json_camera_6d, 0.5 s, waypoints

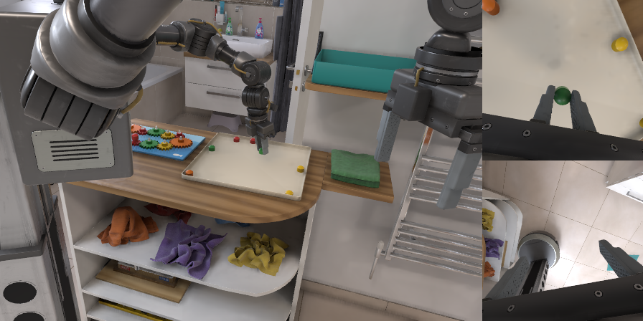R 219 16 456, -6 89 45, 28 45 -85, 110. L 78 -42 1304, 15 82 56, 54 41 -73, 25. Base. Camera 619, 6 -89 -45
{"right": {"position": [0.219, 0.016, 0.456], "rotation": [0.958, -0.072, 0.279, 0.281, 0.449, -0.848], "gripper": 0.110}, "left": {"position": [0.078, -0.042, 1.304], "rotation": [0.826, -0.411, 0.385, 0.544, 0.406, -0.734], "gripper": 0.025}, "base": [0.000, 0.000, 0.000]}

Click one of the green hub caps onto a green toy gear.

{"right": {"position": [0.219, 0.015, 0.456], "rotation": [0.958, -0.073, 0.279, 0.281, 0.448, -0.849], "gripper": 0.110}, "left": {"position": [-0.120, -0.084, 1.333], "rotation": [0.766, -0.450, 0.458, 0.629, 0.382, -0.677], "gripper": 0.012}, "base": [0.000, 0.000, 0.000]}
